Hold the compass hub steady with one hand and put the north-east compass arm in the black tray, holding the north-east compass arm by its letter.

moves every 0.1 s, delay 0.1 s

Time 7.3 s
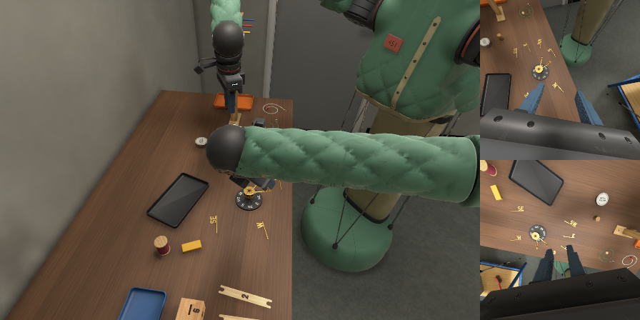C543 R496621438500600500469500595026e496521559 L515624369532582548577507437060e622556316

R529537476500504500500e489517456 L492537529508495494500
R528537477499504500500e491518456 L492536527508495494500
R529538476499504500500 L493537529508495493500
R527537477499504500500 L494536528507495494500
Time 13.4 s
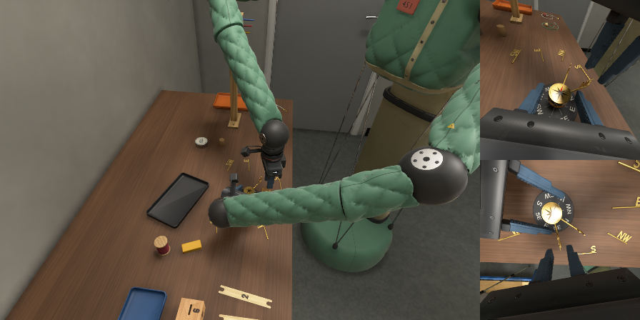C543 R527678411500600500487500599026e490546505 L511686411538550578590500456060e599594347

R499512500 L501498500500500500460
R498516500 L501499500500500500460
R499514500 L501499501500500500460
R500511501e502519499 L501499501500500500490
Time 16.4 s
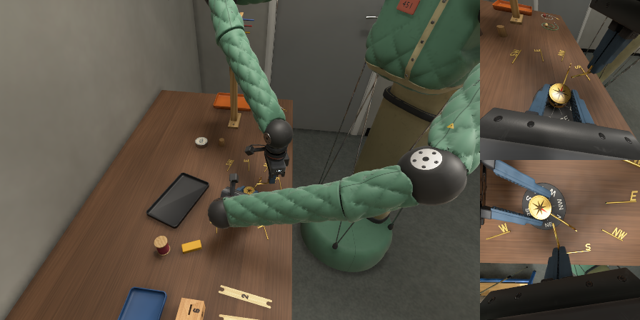C543 R529678417499600503487497599001e489548509 L511686411538549578590500456040e598594347

R457480518506500500500e497485515
R454484513505500501500e498491512
R452488509505500501500e499495506 L501499500
R451492506505500501500e500499500
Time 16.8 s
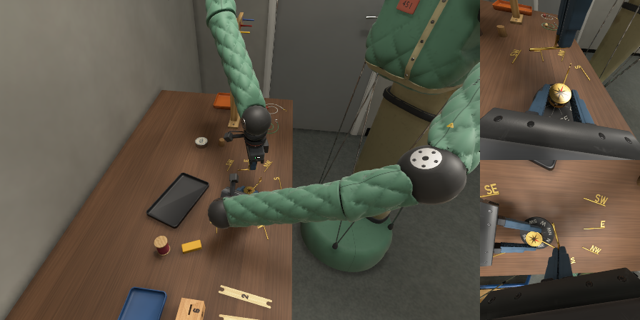C543 R511669424499600510487490599001e488540518 L511686411538549578590500456040e598594347

R451494502505500501500e501504494
R450496499505500501500e501506489
R451498495505500501500
R452501490505500501500
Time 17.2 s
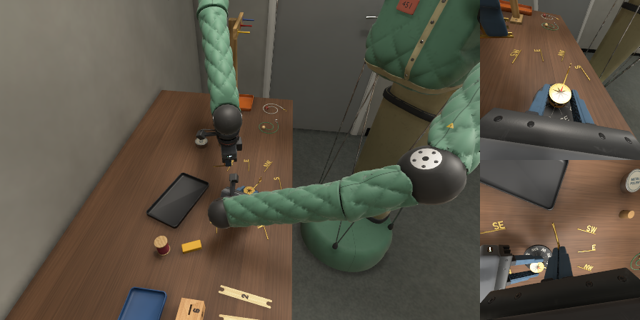C543 R489667425498599517487483598001e487538519 L511686411538549578590500456040e599594347

R455504485505500501500
R456509481505500501500
R459514478504500501500
R463519476504500502500
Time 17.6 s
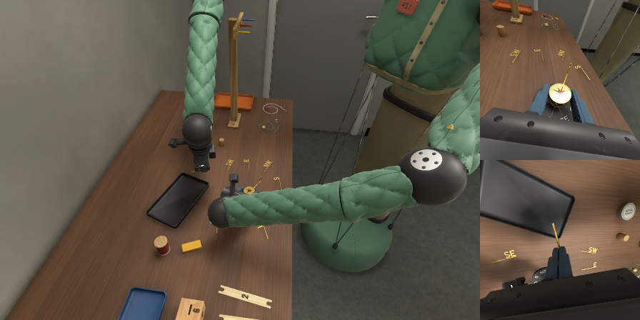C543 R468670419498597524487476596001e489544509 L511686411538549578590500456040e599594347

R468523476505499502500
R475524478504499502500e522541447
R480523482503500502500
R485520486503500502500
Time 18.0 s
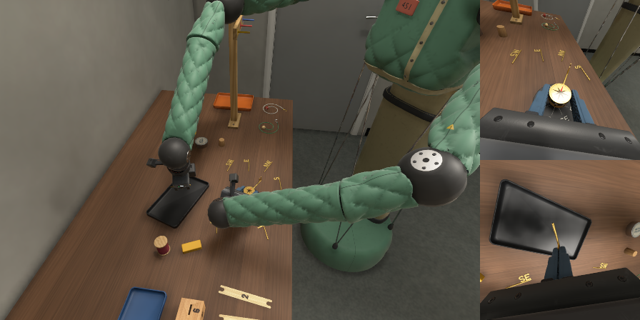C543 R454679409497595531487469594001e495556493 L511686411538549578590500456040e599594347

R491516491
R495511495
R497505498500500501500
R500502500 L501499501
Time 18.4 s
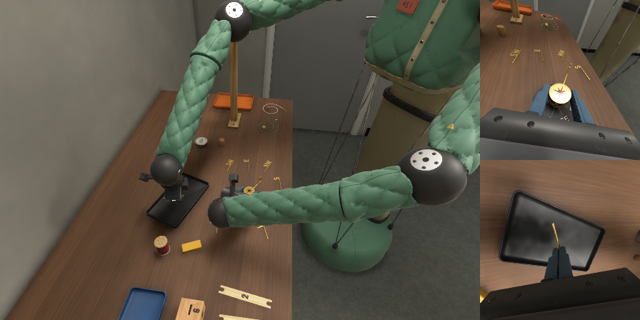C543 R448687405496594533488466593001e500565483 L511686411538549578590500456040e598594347

hold
hold
L502499500
R501502500
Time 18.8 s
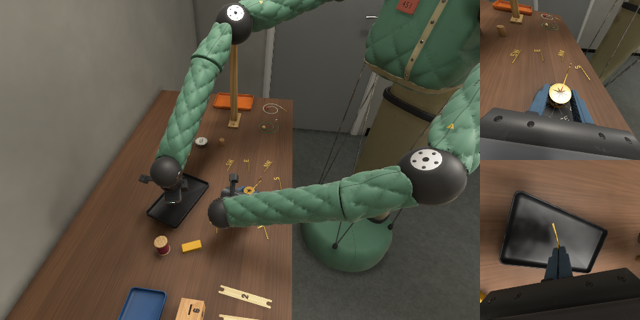C543 R448688404496594533488466593001e501566482 L511686411538549578590500456040e599594347

R501510500501499500500
R502514499
R502512500
R501506501500500501500
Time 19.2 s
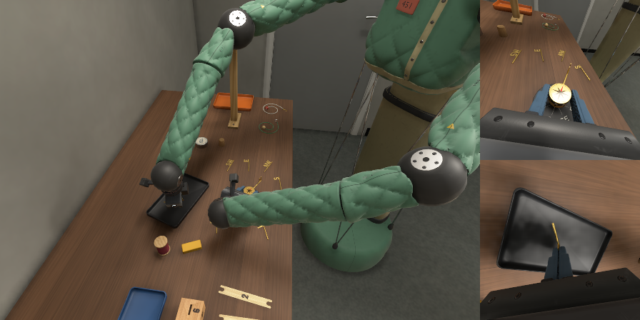C543 R448693404496594534487465593001e503571479 L511686411538549578590500456040e599594347

R501502501
hold
hold
R502498501500500500521
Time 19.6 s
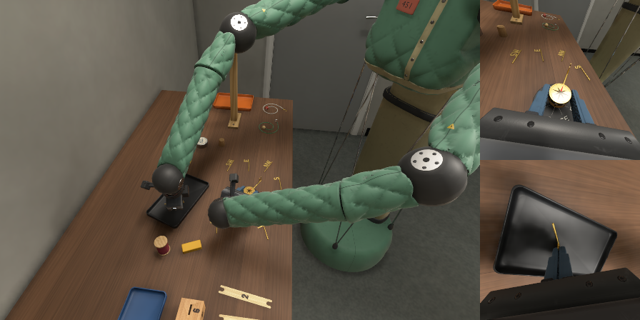C543 R448694404495594534487465593001e504572479 L511686411538549578590500456040e599594347

hold
hold
hold
R501497500
R501491500
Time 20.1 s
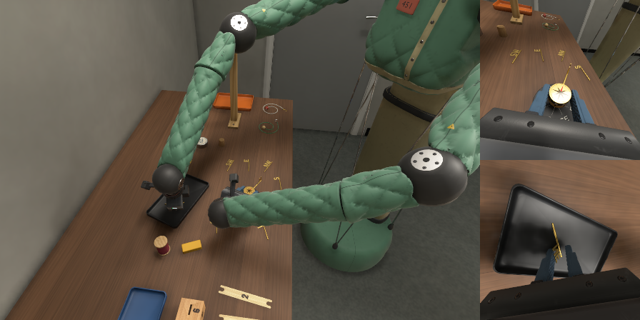C543 R448694404495594534487465593022e504572479 L511686411538549578590500456040e599594347

R501483501
R501471501
R501461501
R500455501
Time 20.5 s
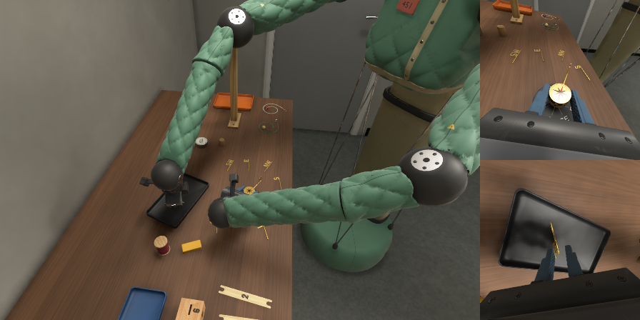C543 R448688404495594534487465593022e501566481 L511686411538549578590500456040e599594347

R501454501
R501460501
R501471500
R501485501e505501489
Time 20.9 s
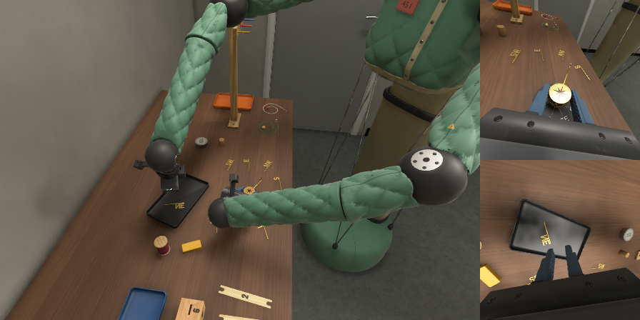C543 R448670404495594534487466593022e497553487 L511686411538549578590500456040e599594347

Re506508486
hold
hold
R501498501500500500522 L501499501500500500520
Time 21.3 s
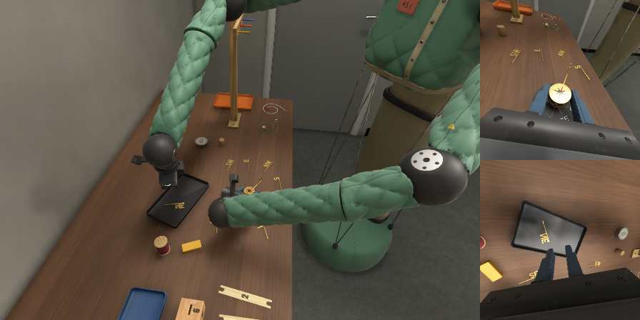C543 R448667404495594534487465593022e496550487 L511686411538549578590500456040e599594347

hold
hold
hold
L501498500
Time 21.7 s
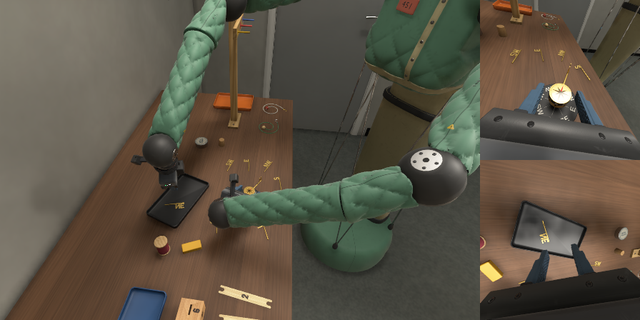C543 R448667404495594534487465593044e496550487 L511687411538549578590500456060e599594347

hold
L501497500
L500491498
L499483495
L498473491e494489500
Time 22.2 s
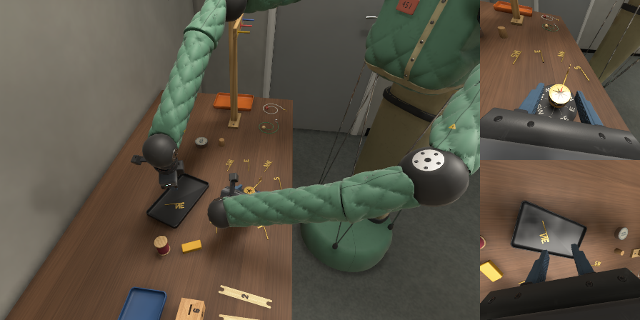C543 R448667404495594534487465593044e496550487 L511684410538549578590500456060e599593346

L497466489
L497464488
L500467490
L501475493
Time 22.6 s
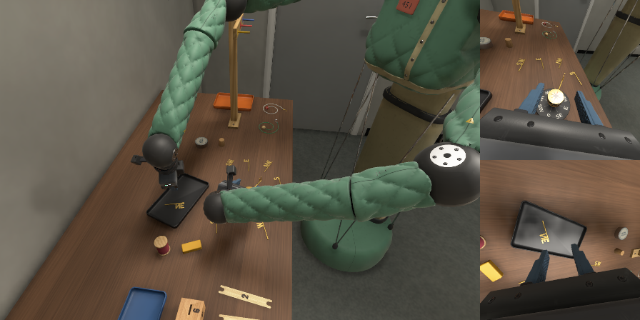C543 R448667404495594534487465593044e496550487 L510669405538550578590500456060e601584339

L502483496e494495503
L501491498
L500495500
hold
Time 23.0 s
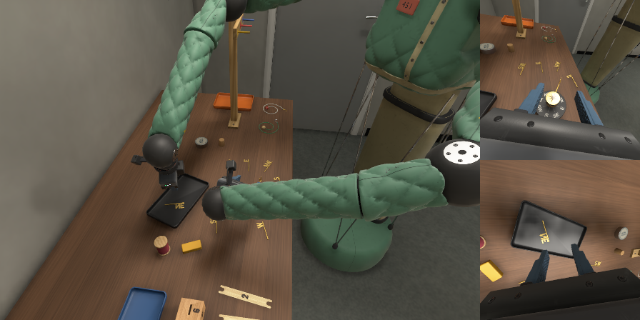C543 R448667404495594534487465593044e496550487 L509665403538549578590500456060e602581337

hold
hold
hold
hold
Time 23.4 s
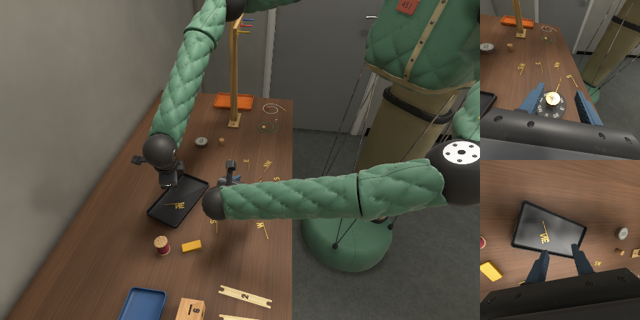C543 R448667404495594534487465593044e496550487 L510665403538549578590500456060e602581337

hold
hold
hold
hold
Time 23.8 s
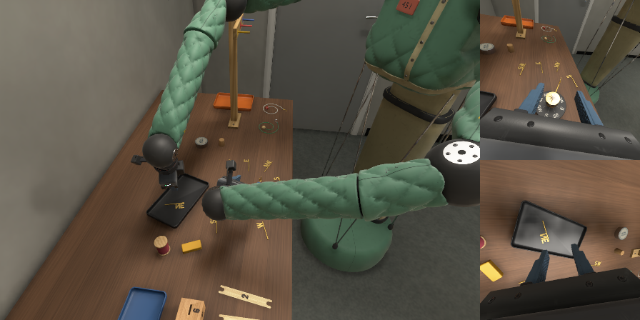C543 R448667404495594534487465593044e496550487 L510665403538549578590500456060e602581337

done
